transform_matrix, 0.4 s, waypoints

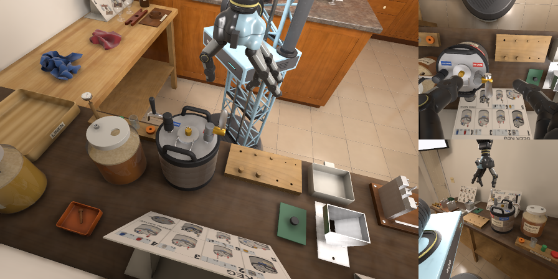R 362 395 410, 0 1 -100, -72 69 1, 87, tips 0 -56 176, 30 124 157, 0 54 178, -30 125 157. Base. Camera 665 782 763, -34 -51 -79, -88 47 7
matrix: -0.693 -0.721 0.000 0.362 -0.721 0.693 0.010 0.395 -0.007 0.007 -1.000 0.410; gripper: 0.087; thumb: 0.000 -0.056 0.176; index: 0.030 0.124 0.157; middle: 0.000 0.054 0.178; ring: -0.030 0.125 0.157
base: 0.000 0.000 0.000

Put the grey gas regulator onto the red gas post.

matrix: -0.694 -0.720 -0.004 0.361 -0.720 0.694 0.006 0.394 -0.001 0.007 -1.000 0.409; index: 0.030 0.124 0.158
